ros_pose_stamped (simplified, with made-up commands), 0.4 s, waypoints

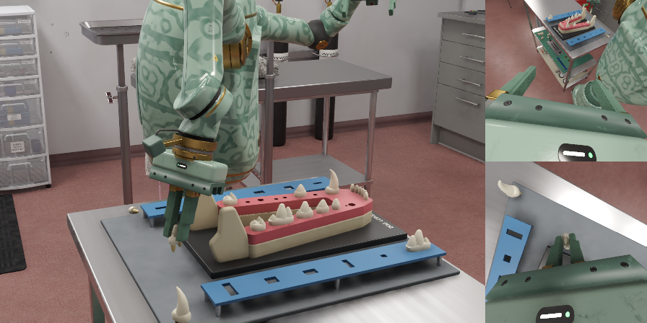R 39 -710 88, -20 -22 -96, -89 45 8, 14. L 433 133 342, -18 -82 -54, -96 26 -8, 110. Base. Camera 183 -1660 531, -4 95 -32, 100 4 1
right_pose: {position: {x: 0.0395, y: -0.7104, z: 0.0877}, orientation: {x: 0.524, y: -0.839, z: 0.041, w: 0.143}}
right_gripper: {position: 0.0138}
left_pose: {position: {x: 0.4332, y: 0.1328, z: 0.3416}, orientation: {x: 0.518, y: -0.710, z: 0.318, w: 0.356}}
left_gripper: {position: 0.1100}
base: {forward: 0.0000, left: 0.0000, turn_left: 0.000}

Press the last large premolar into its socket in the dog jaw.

right_pose: {position: {x: 0.0693, y: -0.6727, z: 0.1307}, orientation: {x: 0.703, y: -0.706, z: 0.019, w: 0.085}}
right_gripper: {position: 0.0000}
left_pose: {position: {x: 0.4333, y: 0.1329, z: 0.3416}, orientation: {x: 0.518, y: -0.710, z: 0.318, w: 0.356}}
